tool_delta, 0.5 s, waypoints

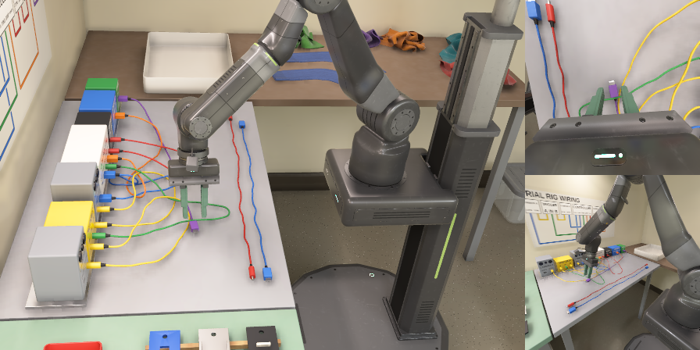R -103 836 1067, 5 97 -26, -99 0 -17, 31. Base. Camera 1689, 4 56 83, 100 -6 0

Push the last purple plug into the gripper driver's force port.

R505499536504500487492
